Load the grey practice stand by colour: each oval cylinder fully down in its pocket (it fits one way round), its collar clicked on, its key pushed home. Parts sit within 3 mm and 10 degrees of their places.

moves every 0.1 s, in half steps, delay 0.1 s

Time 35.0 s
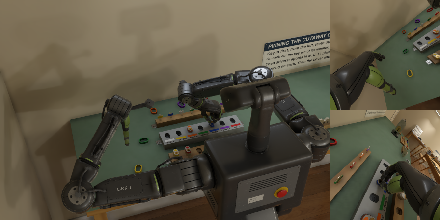C539 R538783582504600503595495530017t515531624i524564625m506564625r490540565l479539558e585718561 L453744521501600500529500404096t515512623i524395624m506394625r490460566l479461559e429730436

R515462479495446509500e549436498 Le499502502
R512482481498424501500e549454498
R513490485500420500500 Le501496498
R515494484500422500500
R518492480500422500500
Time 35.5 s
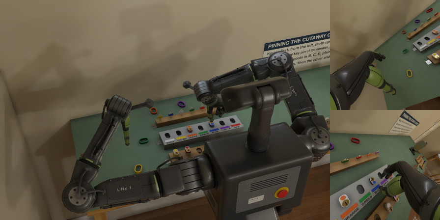C539 R541778578500600501558499581030t515524625i524570625m506569625r490540566l479539560e600705561 L453744521501600500529500404096t515512623i524395624m506394625r490460566l479461559e429730436

R520494477500422500500
R520494477500422500500
R520496477500422500500
R521496477500422500500
R521496477500422500500
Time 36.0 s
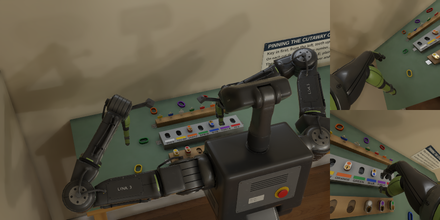C539 R546777572500600501488499599030t515524625i524570625m506569625r490540566l479539560e622705561 L453744521501600500529500404096t515512623i524395624m506394625r490460566l479461559e429730436

R521496477500422500500
R521496477500422500500e590516477
R521496477500422500500e583514473 Le499502502
R520496477500422500500e575516473
R520496477500420500500e564516473
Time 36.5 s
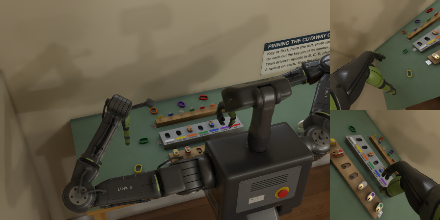C539 R551776565501600500425500566030t515524625i524570625m506569625r490540566l479539560e645709555 L453744521501600500529500404096t515512623i524395624m506394625r490460566l479461559e429730436

R518498480500422500500e551518478
R517498484499426502500e536518484 Le499504502
R515500486500428500500e527530494
R512500487502428501500e515556507 Le501496498
R513506485500428500500e505560512
